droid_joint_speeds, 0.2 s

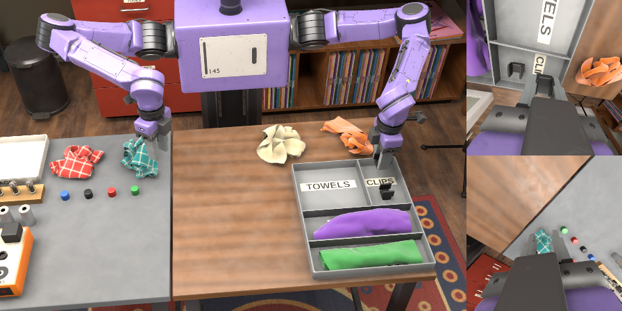R joints 141 58 51 121 -39 -97 28, 421 -229 130, 9 0 -100, 82 -57 7, 33. L joints 136 70 44 105 -44 -102 -28, 464 376 78, 0 0 -100, -100 -2 0, 32. Torso joints 617. Base. Camera 1461 -80 1177, -69 4 -72, 8 100 -2

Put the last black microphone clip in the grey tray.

[0.00, 0.01, 0.00, 0.01, 0.00, 0.00, 0.00, 0.65, -0.25, 0.03, -0.07, 0.01, -0.32, 0.38, -0.17, 0.68, 0.001, 0.000, 0.000, 0.00]
